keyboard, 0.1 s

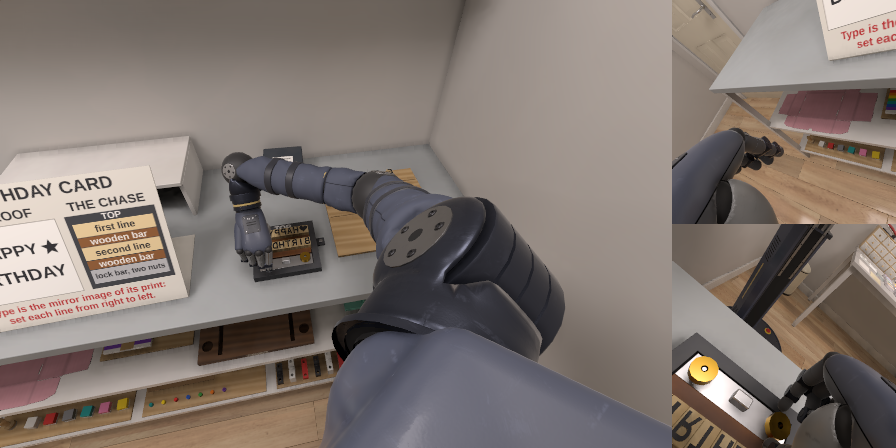R -163 620 437, 0 100 0, 27 0 -96, 16, tips 15 25 124, 15 69 125, 6 43 74, -10 40 66, -22 39 59. L -600 556 1, 0 100 0, 87 0 -49, 96, tips 15 12 123, 21 -106 124, 4 -106 125, -13 -107 122, -28 -104 102. Base. Head -60 48. Camera 656, 0 75 67, 100 0 0

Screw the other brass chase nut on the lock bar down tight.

R> x5 thumb 0 4 0 index 0 -4 0
